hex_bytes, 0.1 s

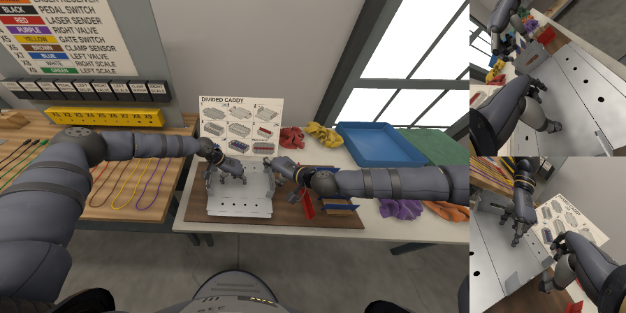R 143 515 378, -22 92 33, -54 -40 74, 33, tips 13 14 109, 15 80 110, 6 43 74, -10 41 66, -21 39 60. L -4 577 381, 0 100 1, -100 0 4, 55, tips 15 1 124, 15 -94 126, 6 -44 74, -10 -40 66, -21 -39 59. Base. Camera 1394, 0 73 68, 100 0 0

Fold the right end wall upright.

800800800800800800AB280080080080080080080080080080080080080080080080080080080080080095E80C7FF80080683F8098008007F18018017F2800800800800800800
